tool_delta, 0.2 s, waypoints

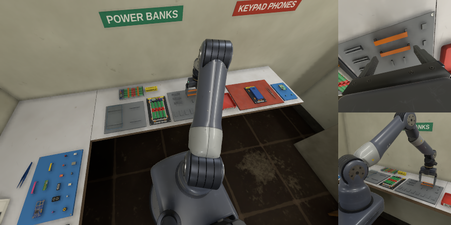R 179 695 644, 0 100 -1, 98 0 20, 102. Base. Camera 1525, 0 83 56, 100 0 0

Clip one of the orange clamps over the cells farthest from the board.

R501500505 B500500500
